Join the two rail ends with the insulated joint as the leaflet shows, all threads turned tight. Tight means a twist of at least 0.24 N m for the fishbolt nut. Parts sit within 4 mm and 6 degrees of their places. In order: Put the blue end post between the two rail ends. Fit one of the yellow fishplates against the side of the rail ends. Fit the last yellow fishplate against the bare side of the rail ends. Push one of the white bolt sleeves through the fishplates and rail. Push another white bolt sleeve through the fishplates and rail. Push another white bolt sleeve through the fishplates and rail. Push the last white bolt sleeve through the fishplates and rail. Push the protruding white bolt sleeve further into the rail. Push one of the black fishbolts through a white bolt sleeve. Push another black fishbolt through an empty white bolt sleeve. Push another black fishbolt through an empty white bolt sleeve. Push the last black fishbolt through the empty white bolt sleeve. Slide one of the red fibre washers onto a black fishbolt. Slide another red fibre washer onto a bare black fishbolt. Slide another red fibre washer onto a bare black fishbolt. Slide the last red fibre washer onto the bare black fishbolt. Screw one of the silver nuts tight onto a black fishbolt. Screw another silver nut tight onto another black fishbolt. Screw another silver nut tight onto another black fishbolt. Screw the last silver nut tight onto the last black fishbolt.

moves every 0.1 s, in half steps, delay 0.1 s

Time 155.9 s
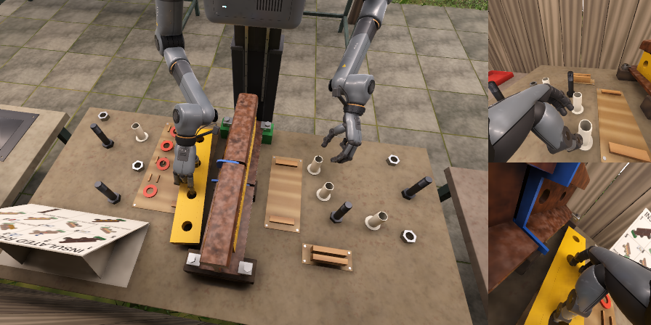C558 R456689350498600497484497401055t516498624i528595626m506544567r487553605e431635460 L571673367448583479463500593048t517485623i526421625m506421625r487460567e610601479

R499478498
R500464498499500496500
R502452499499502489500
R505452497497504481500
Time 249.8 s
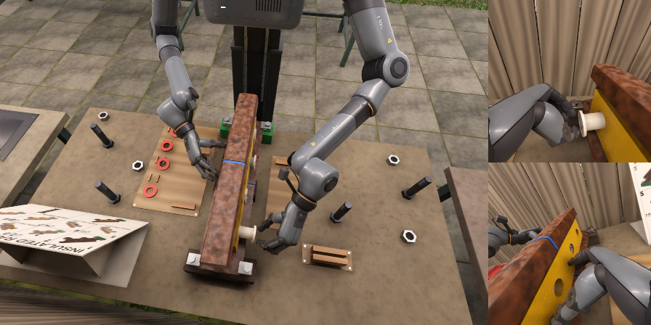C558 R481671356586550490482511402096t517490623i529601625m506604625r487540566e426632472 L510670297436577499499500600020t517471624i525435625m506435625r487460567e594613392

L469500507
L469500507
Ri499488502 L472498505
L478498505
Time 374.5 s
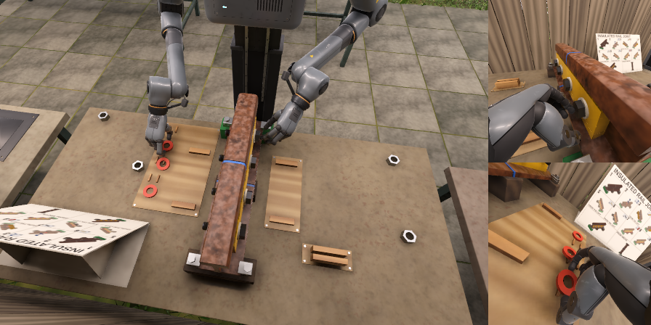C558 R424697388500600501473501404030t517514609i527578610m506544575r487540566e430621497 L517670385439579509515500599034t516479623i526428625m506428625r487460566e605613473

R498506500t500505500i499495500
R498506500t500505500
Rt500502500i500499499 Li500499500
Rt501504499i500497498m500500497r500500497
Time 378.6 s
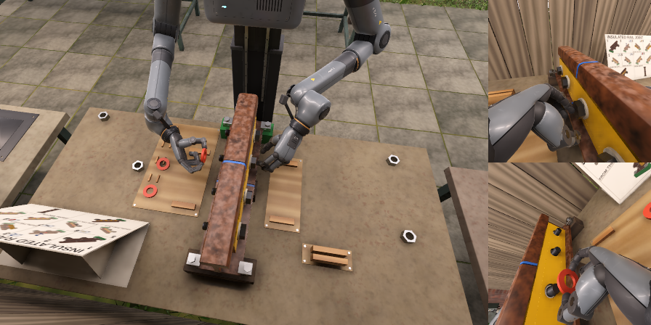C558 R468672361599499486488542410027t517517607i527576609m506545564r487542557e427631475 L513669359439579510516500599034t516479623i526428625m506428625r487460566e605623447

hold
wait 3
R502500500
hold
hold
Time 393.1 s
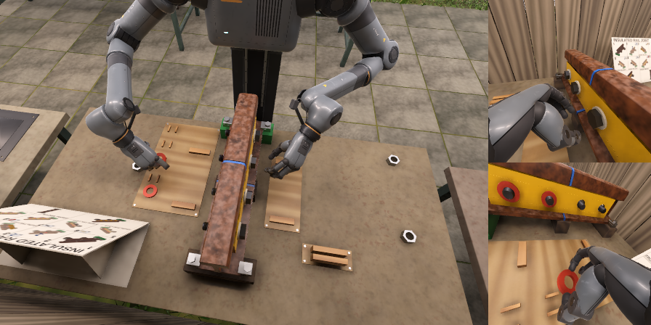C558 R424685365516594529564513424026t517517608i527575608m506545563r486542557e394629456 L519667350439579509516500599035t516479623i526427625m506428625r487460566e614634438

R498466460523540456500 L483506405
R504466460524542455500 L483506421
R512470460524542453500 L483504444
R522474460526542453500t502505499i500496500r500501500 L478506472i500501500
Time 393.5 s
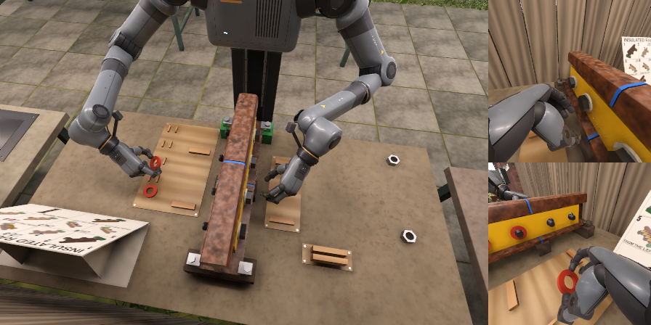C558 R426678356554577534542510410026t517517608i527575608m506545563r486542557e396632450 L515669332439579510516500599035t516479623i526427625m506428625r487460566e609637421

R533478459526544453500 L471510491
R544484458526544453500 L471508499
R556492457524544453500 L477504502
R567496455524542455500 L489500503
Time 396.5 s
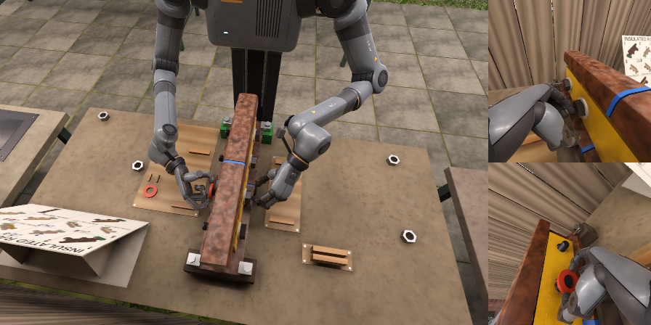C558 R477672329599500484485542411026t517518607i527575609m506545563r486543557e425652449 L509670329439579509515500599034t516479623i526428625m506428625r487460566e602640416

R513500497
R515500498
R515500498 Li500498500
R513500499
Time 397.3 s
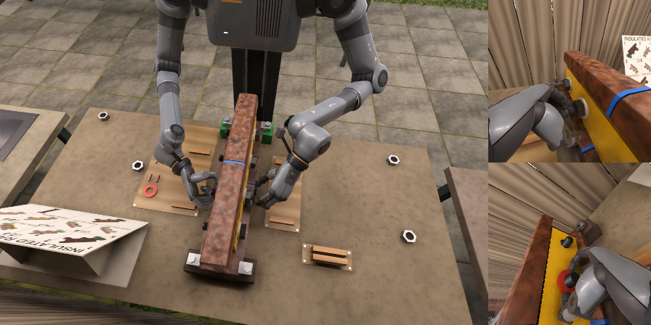C558 R482671328599500483485542411026t517518607i527575609m506545563r486543556e427652448 L509670329439579509515500599034t516479623i526428625m506428625r487460566e602640416

Rt500502500i500497500
Rt499500500i500499500
Rt500499500i500501500
Rt500498500i500502500 Li500497500
Rt500497500i500503500
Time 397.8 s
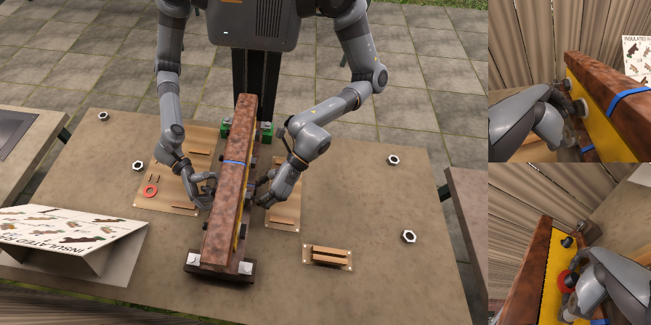C558 R482671328599500483485542411027t517517608i527576610m506545563r486543556e427652448 L509670329439579509515500599034t516479623i526428625m506428625r487460566e602640416

Rt500497502i500503502
Rt500494506i500507507m500499504r500498503 L498500500500500500500
Ri500507508m500498507r500499504
Rt500494505i500508507m500498508r500497507
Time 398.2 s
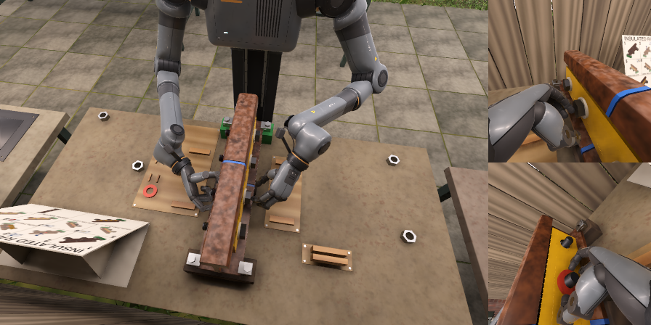C558 R481672328599500483485542411031t517514609i527579611m506545564r486543557e427652448 L509670329439579509515500599034t516479623i526428624m506428625r487460566e602640416

Rt500495504m500500507r500498507
R506500500i500507503m500501505r500499505
R496498501t500496502i501507502r500500503 Li500498501
R478496505m500500502
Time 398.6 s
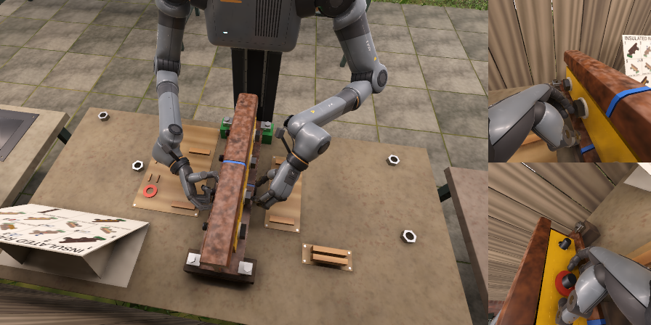C558 R480672329598500483484542411037t517510615i527583618m506544573r487540565e426652449 L509670329439579509515500599034t516479623i526428624m506428625r487460566e602640416

R454494509t500499500i500501501r500500501
R437490511503500505500t500506499i499493500m500500499r500500499
R439482511505502514500t500509499i499490499m500500497r500500497
R445470513510506525500t500501500i500498500m500500501r500500501
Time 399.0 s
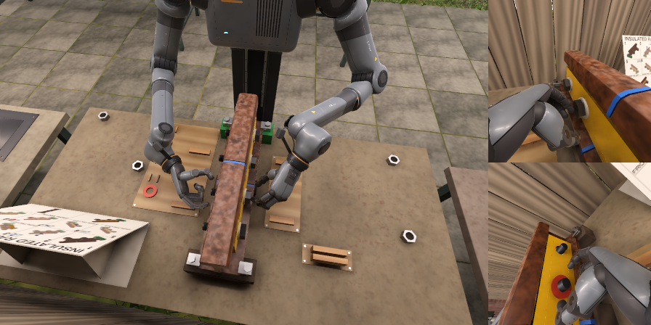C558 R470670330599503483484543411037t517510615i527584619m506544574r487540566e420650451 L509670329439579509515500599035t516479623i526427625m506428625r487460566e602640417

R446460517516508535500t500501500i500499500m500500501r500500501 L498500501
R442450518518510544500t500502500i500498500m500500497r500501498
R437444521522512553500m500500497r500500497 Li500500501
R431450522524514558500m500500497r500500497 Li500501500
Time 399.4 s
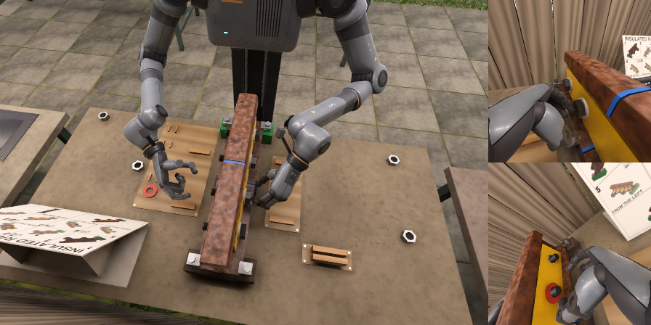C558 R457662334592532479465546418032t517514615i527580619m506544572r487541564e409644455 L509670329439579509515500599035t516479623i526427625m506428625r487460566e602640417

R429464519526516560500m500500497r500500497 L498500501
R427488519525514562500m500500497 L498500501
R427516519525514562500m500500497r500500497
R430542517524514560500m500500497r500500497
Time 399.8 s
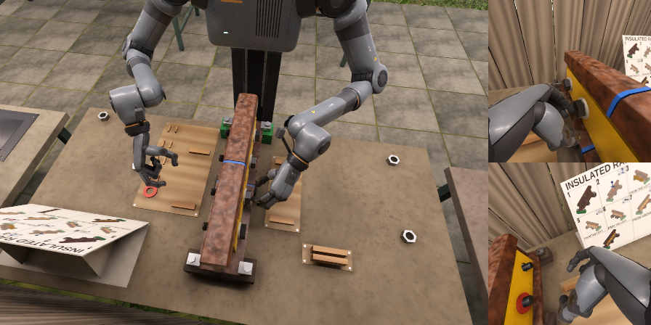C558 R441658338566573479437537432029t517515615i527579618m506544569r487541561e400636450 L509670329439579509515500599035t516479623i526427625m506428625r487460566e602640416

R436566517523514555500m500500497
R440582516524512552500m500500497r500501498 Li500501499
R443588514523512549500
R445582513519512546500m500501498r500501499
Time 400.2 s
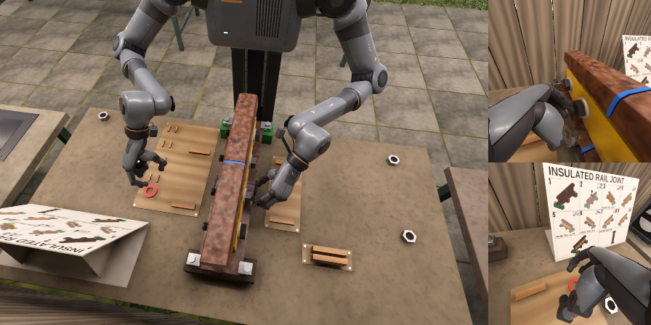C558 R428671342534593488421522443029t517516615i527579618m506544565r487541558e398634447 L509670329439579509515500599035t516479623i526427625m506428625r487460566e602640416

R453572513516510541500r500501499 Li500501500
R466556510513506530500r500501499
R478536505508504518500r500501499e503502482
R487520503505502512500
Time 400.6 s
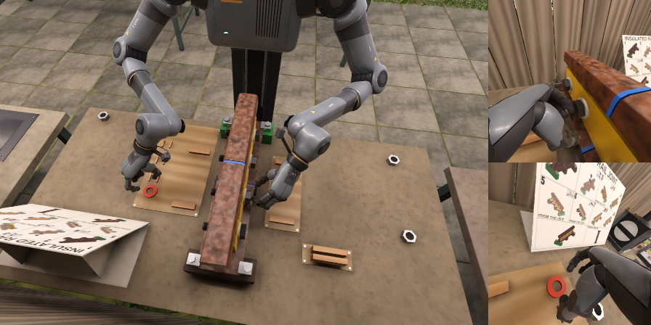C558 R417686344505600498414503450030t517516615i527579618m506545564r487542557e400635442 L509670329439579509515500599035t516479623i526428624m506428625r487460566e602640416

hold
hold
Li500501500
hold
R502506499
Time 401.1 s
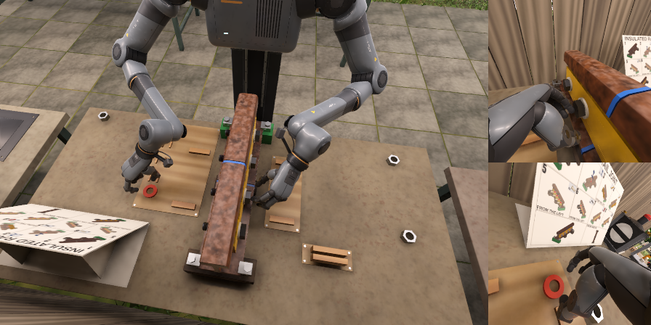C558 R415689345500600500413500450030t517516615i527579618m506545564r486543556e400635440 L509670329439579509515500599035t516479623i526428624m506428625r487460566e602641416

R506514491 Li500502500
R509524490
R506532491
R503534495
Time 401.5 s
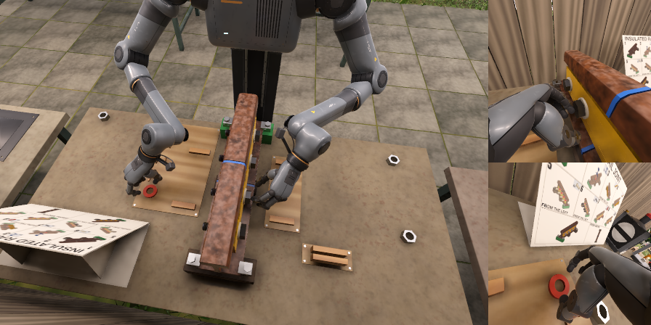C558 R417693343500600501413500450030t517516615i527579618m506545564r486543556e401636439 L509670329439579509515500599034t516479623i526429625m506428625r487460566e602641416

R500526498500502500500
R500514500
hold
Li500500501
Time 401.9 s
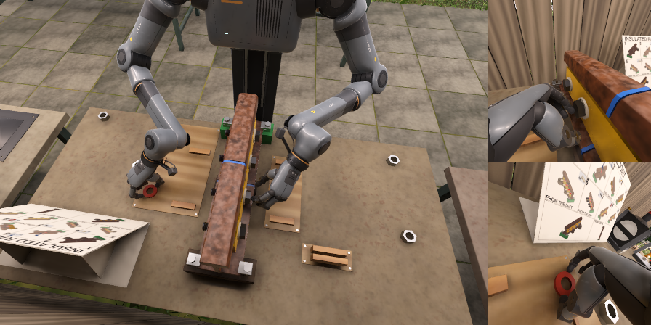C558 R417697343499600500413500451030t517516615i527578618m506545564r486543556e403638438 L509670329439579509515500599034t516479623i526429625m506428625r487460566e602641416

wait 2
R500508500i500501500r500500501 Li500499500
R500510500i500500501
R502514500t500500499i500500501 Li500499499
R501516502i500500501r500500499
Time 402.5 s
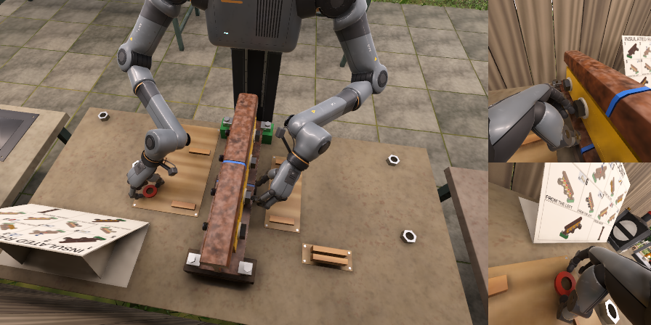C558 R417697342499600500413499451030t517515615i527578618m506545564r486543557e404638438 L509670330439579509515500599034t516479623i526428625m506428625r487460566e602641416

R501518502i500501500r500500499
R501520502
R501520502i500501500
Rt500501499
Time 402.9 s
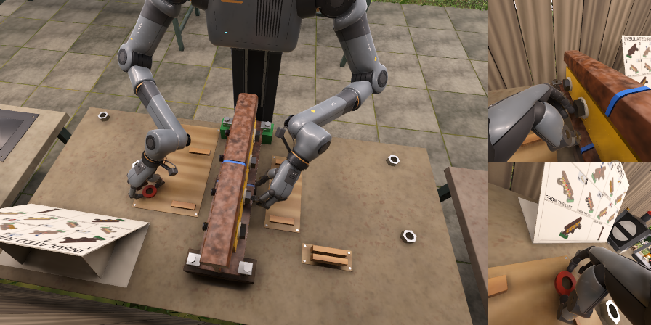C558 R417697342499600499413498452029t517516614i527578616m506545564r486543556e404638438 L509670330439579509515500599035t516479623i526428624m506428625r487460566e602641416

Ri500499500
Rt500501499
Rt500501499i500499500
Rt500501499
R503512503i500499500
R503506503t500501499i500499500
R503498503
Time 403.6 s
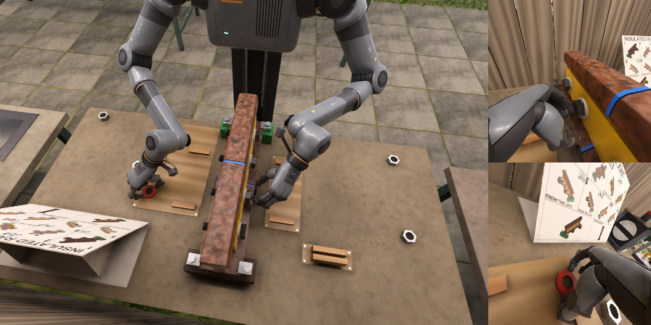C558 R416698342499600499413498452028t517517612i527578615m506545564r486543556e404638438 L509670330439579509515500599034t516479623i526428624m506428625r487460566e602641416

R501490502t500501499
R500476500e490490498 Li500499501
R500468500i500499499
R500468500t500497497i501504497m500499511r500497510
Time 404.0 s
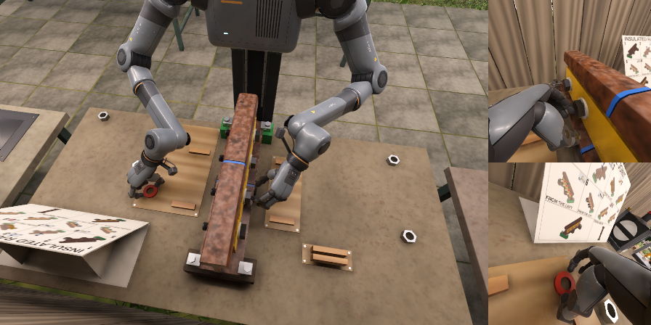C558 R417694343500600500413500451027t518518611i527577615m506545564r486543556e402637438 L509670329439579509515500599034t516479623i526429625m506428625r487460566e602641416

R500474502t500499497i500501495
R500486500t500500497i500500495r500498509 Li500498500
R500496500t500502499i500497497
Rt500505499i500496499m500500501
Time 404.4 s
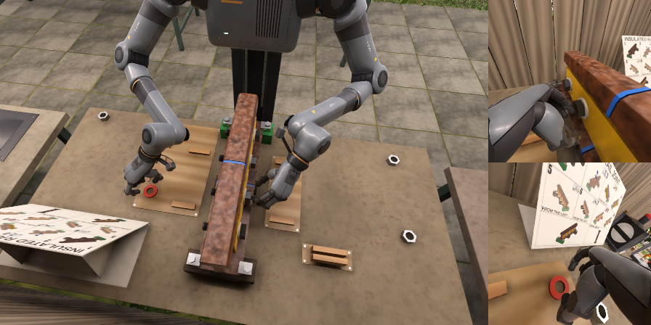C558 R417690343500600501413500451027t518517608i527577609m506544574r487540566e402636438 L509670329439579509515500599034t516479623i526429625m506428625r487460566e602641416

Ri500495500
Ri500495500
Rt500502500i500495500 Li500497500
Ri500495500 L500500500
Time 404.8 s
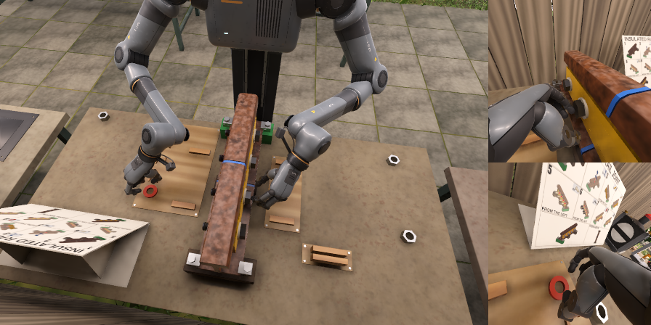C558 R417690343500600501413500451020t518521607i526572609m506544575r487540567e402636438 L509670329439579509515500599034t516479623i526429625m506428625r487460566e602641416

Rt500502500i500495500 Li500497501
Rt500502500i500495500
R498500500t500503500i500495500
R498500500500498500500t500503500i500495500 Li500499500
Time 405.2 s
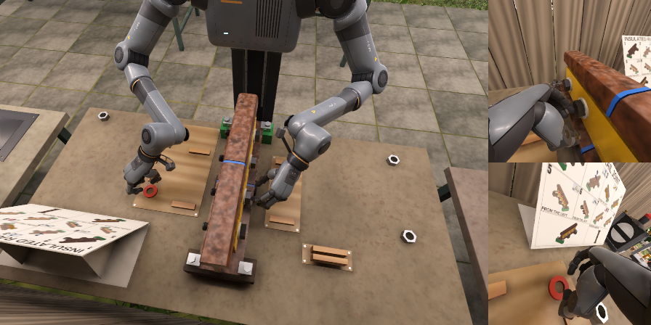C558 R417690343500600501413500451015t518523607i526566609m506544575r487540567e402636438 L509670329439579509515500599035t516479623i526427625m506428625r487460566e602641416

Rt500503500i500495500
Rt500503500i500495500
Rt499504500i499495500
Ri499495500
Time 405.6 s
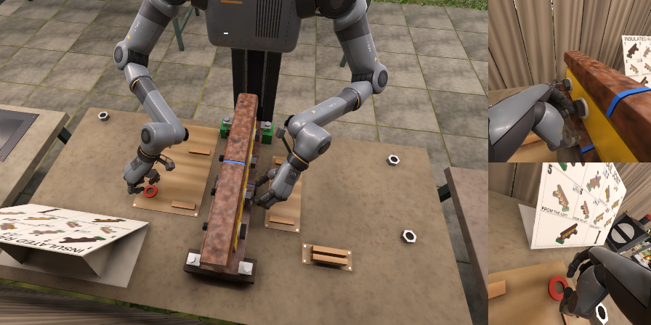C558 R417690343500600501413500450008t518528608i525560609m506544575r487540567e402636438 L509670329439579509515500599035t516479623i526427625m506428625r487460566e602641416

Rt500504500i500495500 Li500500499
Rt500504500i499495500 Li500501500
Rt500504500i499495500
Rt500504500
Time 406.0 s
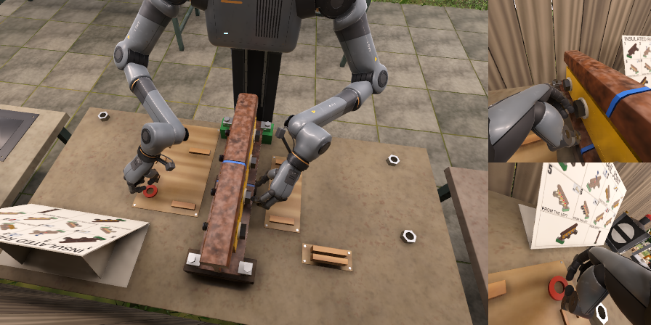C558 R417690343500600501413500450001t517531608i525554609m506544575r487540567e402636438 L509670329439579509515500599035t516479623i526427624m506428625r487460566e602641416

Rt500504500
R498498501t500499500i501508500
R492492508500498500500t500492500i501514500
R488486515500492500500t500487500i502519500
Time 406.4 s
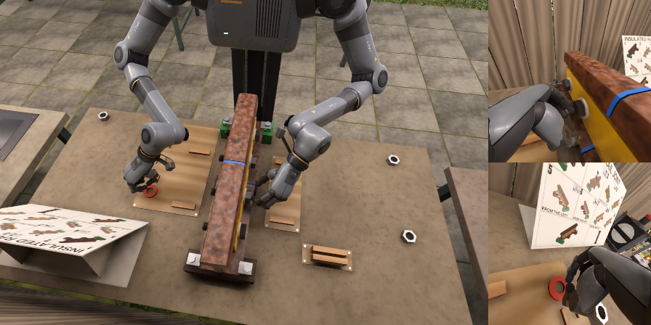C558 R416690343500600501413500450000t517534608i525555609m506544575r487540567e401636439 L509670329439579509515500599035t516479623i526428625m506428625r487460566e602641416

R487482511500480500500t500484501i502519500
R484478504500464500500t500484504i502519505
R482470497500446500500t500487506i501513506
R481466495500430500500t500491505e444430535 Li500501499
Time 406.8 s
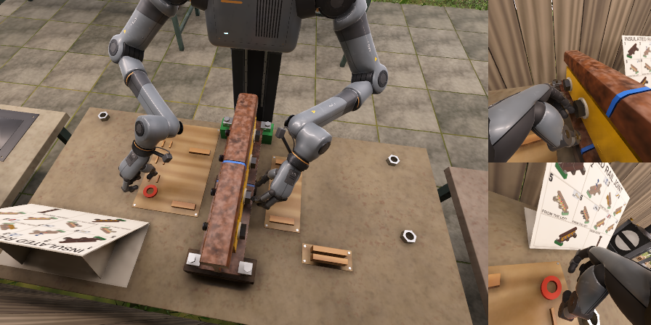C558 R414686345500600501422500438024t517519609i527575610m506544575r487540567e396632443 L509670329439579509515500599035t516479623i526428625m506428625r487460566e602641416

R481468493500414500500
R485478492500406498500i500501501
R494490490500402498500
R501500488500404498500
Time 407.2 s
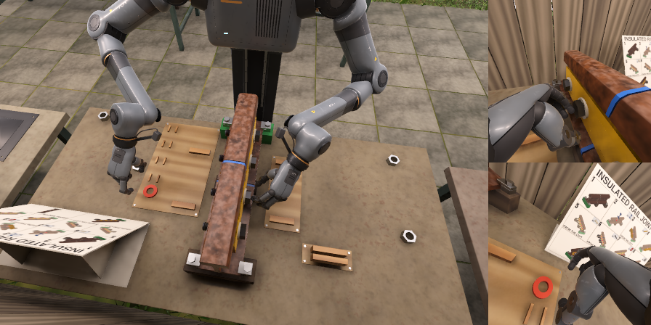C558 R410680343499600501470501405037t517510614i527583615m506544575r487540567e385616450 L509670330439579509515500599034t516479623i526429624m506428625r487460566e602641416

R507512487499416498500 Li500499500
R510518486499426498500e489446454 Li500499501
R512526486500430500500e497464446
R514528487500434500500
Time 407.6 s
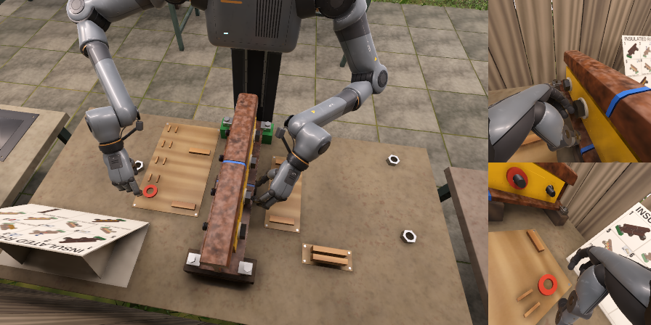C558 R411683341499600501539501408037t517510614i527583616m506544575r487540567e381600441 L509670329439579509515500599034t516479623i526428624m506428625r487460566e602641416

R519528490500444498500
R514520493500462498500
R509512498500478500500
R504504499
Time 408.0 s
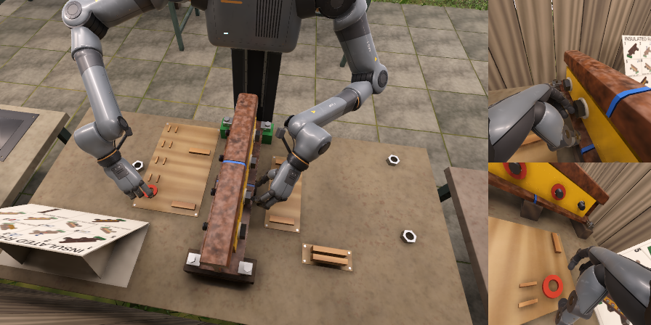C558 R415688339500600501568501427037t517510614i527583616m506544575r487540567e383603434 L509670329439579509515500599034t516479623i526428625m506428625r487460566e602641416

hold
hold
hold
R502512507
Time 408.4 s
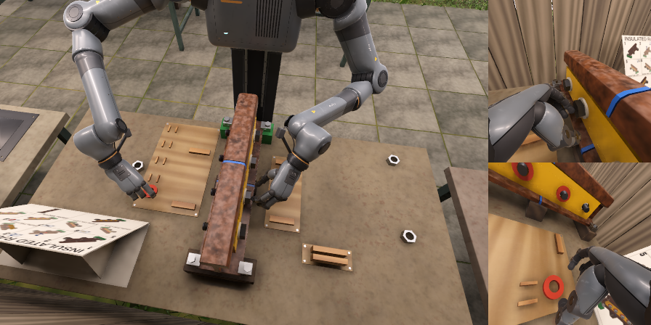C558 R415689339500600501570501429037t517510614i527583616m506544575r487540567e383603434 L509670329439579509515500599034t516479623i526428625m506428625r487460566e602641416

R507524512
R507534512
R506536510
R502532507
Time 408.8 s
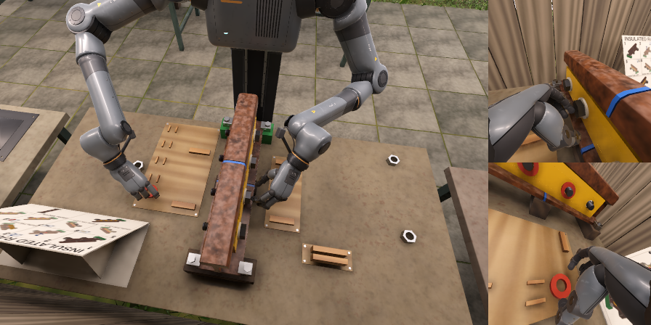C558 R416694341500600501570501429037t517510614i527583616m506544575r487540567e383605434 L509670329439579509515500599034t516479623i526428625m506428625r487460566e602641416

R501524502
Li500499499
R498504500
L498500500
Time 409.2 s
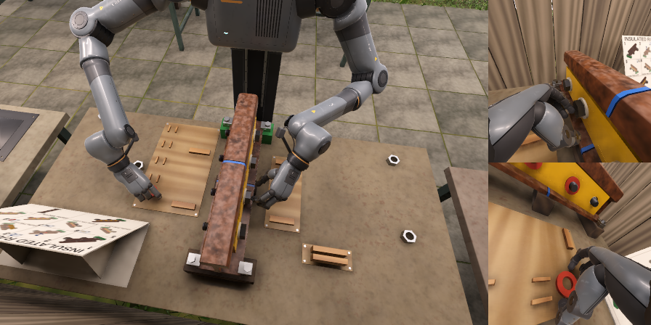C558 R417698341500600501570501429037t517510614i527583615m506544575r487540567e384608434 L509670330439579509515500599035t516479623i526427624m506428625r487460566e602641416

Li500500501
Rt500503496i500497496
R498506500t500505494i500495494
R498508500t500505494i500495494
R500506500t500505497i500495497
R500506500t500505499i500496499
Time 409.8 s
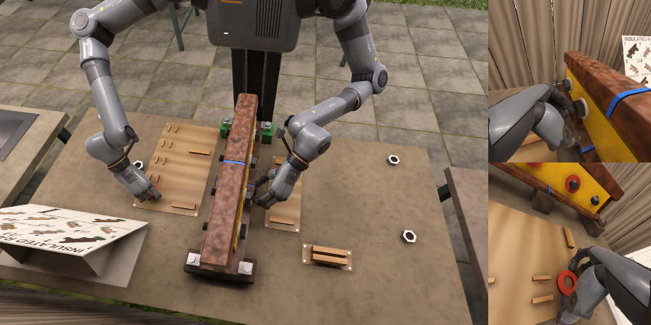C558 R416699341500600501570501428030t517515608i527578609m506544575r487540567e385609434 L509670329439579509515500599034t516479623i526428625m506428625r487460566e602641416

R500506500t500505500i500495500
Rt500501500i500499500
Rt501503499i500497499m500500498r500501498
Rt501504499i500496498m500500497r500500497 Li500500499
Rt501506499i500495499
Rm500500497r500500497
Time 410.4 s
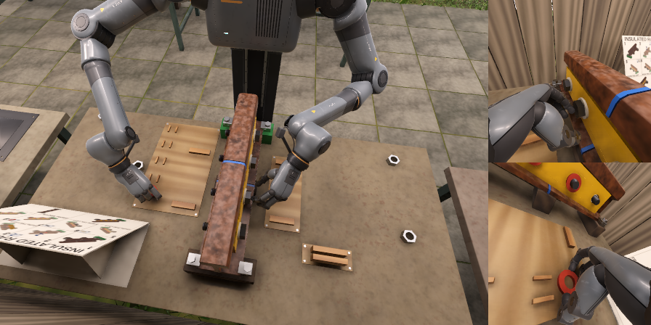C558 R417700341500600501570501429026t517517607i527576608m506544572r487540564e385609434 L509670329439579509515500599034t516479623i526428624m506428625r487460566e602641416

R500504500m500500497r500500497
Rm500500497
R498500501m500500497r500500497
R498494501 Li500500501
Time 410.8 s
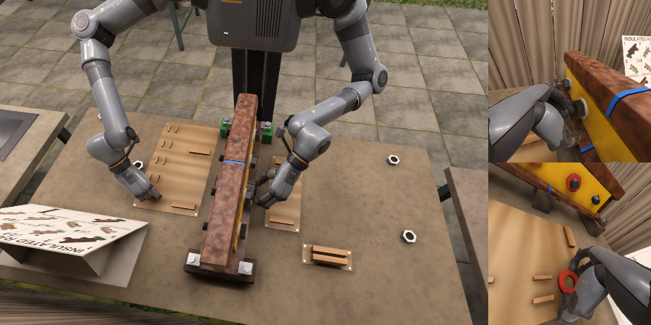C558 R417699341500600501570501429026t517517607i527576609m506544569r487540561e385609434 L509670330439579509515500599034t516479623i526428624m506428625r487460566e602641416

R500488502t500504500m500500497r500500497
R500482500
R500474500m500500497r500501498
R500468500t501506499i500495499
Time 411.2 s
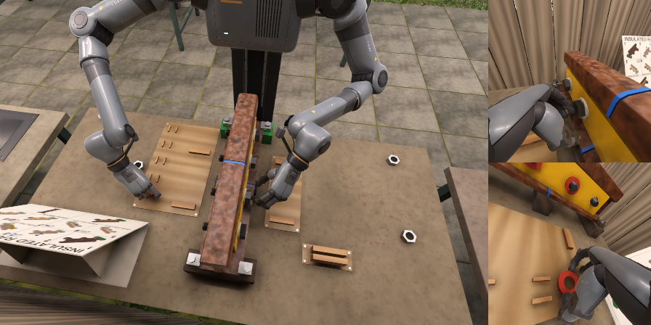C558 R417696341500600501570501428026t517517608i527575609m506544566r487540558e384607434 L509670329439579509515500599034t516479623i526428625m506428625r487460566e602641416

R500468500 Li500499500
R500474500m500501499r500501499
R500484500
hold
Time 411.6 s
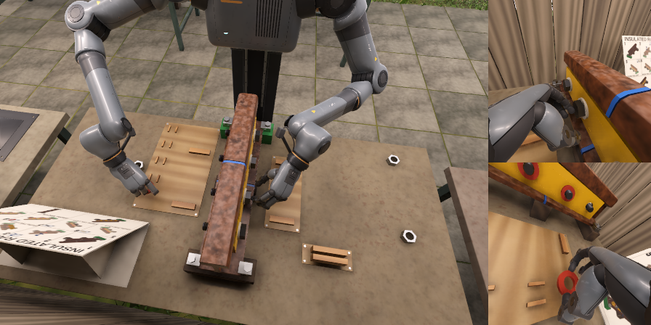C558 R417691341500600501570501428026t517517608i527575609m506544564r487542557e383604435 L509670329439579509515500599034t516479623i526428625m506428625r487460566e602641416

Li500499500
hold
R500498500500500498500 L500500500
R503490497501502494500 L509496498
R509480490505506489500e500494492 L520492495
